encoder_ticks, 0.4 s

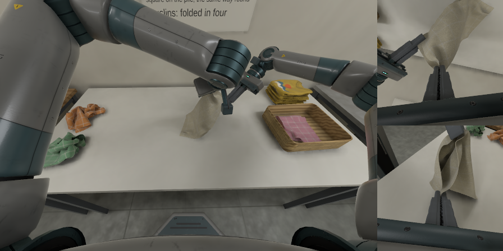R joints 94 43 -100 80 -38 80 -89, 607 -171 177, -35 65 -68, 88 47 -1, 2. L joints 114 5 -97 119 64 -90 -45, 575 -93 284, 72 -7 -69, -20 93 -30, 2. Torso joints 653. Base. Head 0 49. Camera 134 -2 575, 66 0 -75, 0 -100 0
3122,2540,913,2959,1616,2957,1040,2,3343,2106,949,3399,2779,1022,1534,2,653,0,0,2048,2048,2602

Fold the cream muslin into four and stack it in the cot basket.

3195,2552,891,3015,1599,2932,1131,4,3348,2149,1014,3355,2888,1028,1538,0,653,0,0,2048,2048,2601
